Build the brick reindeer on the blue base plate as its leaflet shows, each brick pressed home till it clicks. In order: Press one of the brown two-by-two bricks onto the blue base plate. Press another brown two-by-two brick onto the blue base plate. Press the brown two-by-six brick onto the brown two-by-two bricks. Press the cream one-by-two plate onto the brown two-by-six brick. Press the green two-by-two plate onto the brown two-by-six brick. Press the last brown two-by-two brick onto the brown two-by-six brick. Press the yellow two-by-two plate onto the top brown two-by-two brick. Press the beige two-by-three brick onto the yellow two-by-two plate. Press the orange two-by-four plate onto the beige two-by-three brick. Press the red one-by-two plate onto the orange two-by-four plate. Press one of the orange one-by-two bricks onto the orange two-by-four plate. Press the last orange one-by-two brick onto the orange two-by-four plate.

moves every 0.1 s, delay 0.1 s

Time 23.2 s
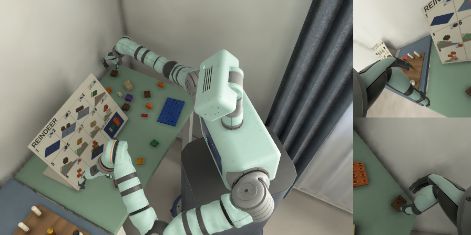C554 R410807559500600500406500533044t513511604i518567605m503567605e493765512 L425764376500600500595500530081t513510603i518411604m503411605e484748323

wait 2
R503513501
R504525502500501500500
R503524501
R501517500
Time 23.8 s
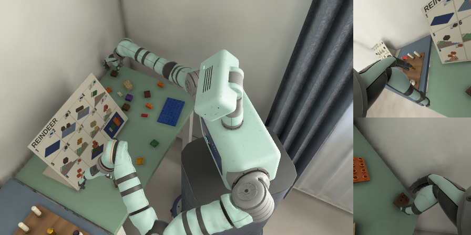C554 R411813560500600500406500534044t513511604i518567605m503567605e492766510 L425764376500600500595500530081t513510603i518411604m503411605e484748323

R501509500
hold
hold
hold
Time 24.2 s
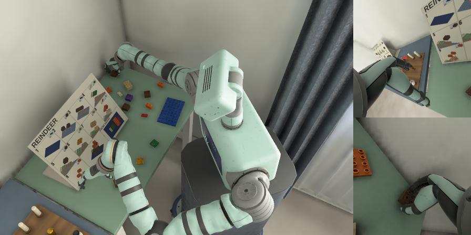C554 R411817560500600500406500534044t513511604i518567605m503567605e491766510 L425764376500600500595500530081t513510603i518411604m503411605e484748323

Rt500504500i500497500m500497500
Rt500506500i500495500m500495500
Ri500495500
Rt500504500i500495500m500495500
Rt500504500i500495500m500495500
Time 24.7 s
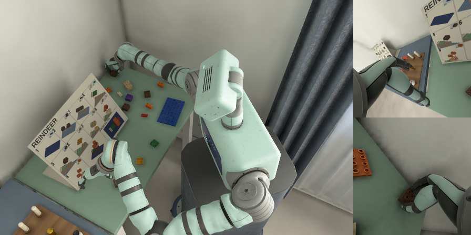C554 R411817560500600500406500534033t513517604i518562605m503562605e491766510 L425764376500600500595500530081t513510603i518411604m503411605e484748323

Ri500495500
Rt499499500i500495500m500495500
Rt500504499i500497499m500499499
Rt501516497i500492498m500497499
